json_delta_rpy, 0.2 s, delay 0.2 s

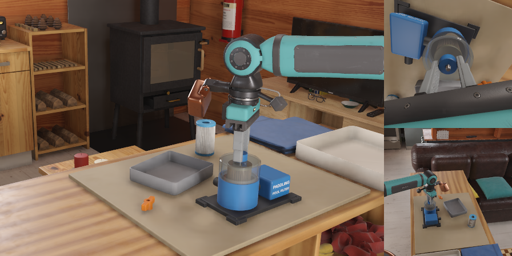R 607 90 143, 0 0 -100, -22 98 0, 31. Camera 60 1127 584, 52 -79 -31, -83 -56 4

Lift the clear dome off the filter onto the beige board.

{"arm": {"position": {"x": 0.2, "y": 0.1, "z": 24.7}, "grip": 0.18}}
